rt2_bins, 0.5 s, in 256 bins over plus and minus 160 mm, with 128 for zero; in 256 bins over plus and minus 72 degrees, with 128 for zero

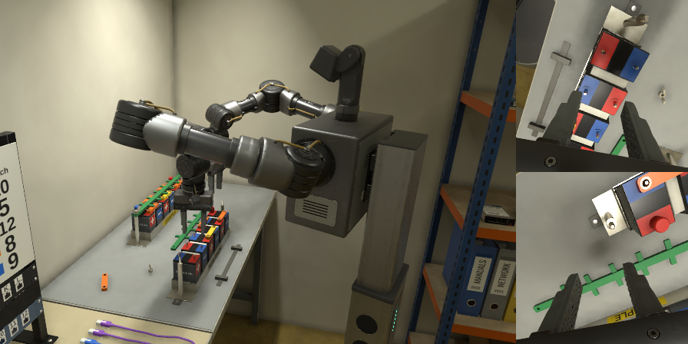R 560 -80 167, 0 0 -100, -11 99 0, 46. L 400 240 176, 0 0 -100, 86 51 0, 44. Base. Camera -294 1071 749, 47 -82 -33, -86 -52 5

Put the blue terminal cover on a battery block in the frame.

0 128 128 128 128 128 128 148 128 128 128 128 128 128 153 137 128 134
